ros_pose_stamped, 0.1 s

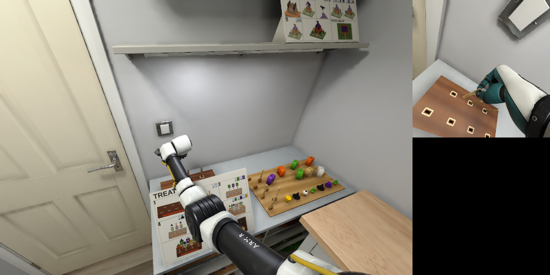R 699 -145 186, 0 0 -100, 100 -7 0, 0, tips 15 42 124, 17 55 125, 7 45 63, -10 43 56, -22 42 51. Base. Head -23 33. Camera 75 -37 759, 77 -33 -55, -40 -92 0
pose: {position: {x: 0.6993, y: -0.1446, z: 0.1858}, orientation: {x: -0.732, y: -0.681, z: 0.002, w: 0.001}}
gripper: {position: 0.0000}
thumb: {thumb_x: 0.0155, thumb_y: 0.0419, thumb_z: 0.1242}
index: {index_x: 0.0170, index_y: 0.0552, index_z: 0.1254}
middle: {middle_x: 0.0067, middle_y: 0.0449, middle_z: 0.0631}
ring: {ring_x: -0.0099, ring_y: 0.0432, ring_z: 0.0556}
little: {little_x: -0.0218, little_y: 0.0421, little_z: 0.0509}
base: {forward: 0.0000, left: 0.0000, turn_left: 0.000}
head: {pan: -0.409, tilt: 0.574}

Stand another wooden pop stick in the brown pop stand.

pose: {position: {x: 0.7082, y: -0.1216, z: 0.1849}, orientation: {x: -0.732, y: -0.681, z: 0.000, w: 0.000}}
thumb: {thumb_x: 0.0170, thumb_y: 0.0509, thumb_z: 0.1212}
index: {index_x: 0.0181, index_y: 0.0465, index_z: 0.1224}
middle: {middle_x: 0.0067, middle_y: 0.0449, middle_z: 0.0629}
ring: {ring_x: -0.0100, ring_y: 0.0429, ring_z: 0.0555}
little: {little_x: -0.0213, little_y: 0.0417, little_z: 0.0509}
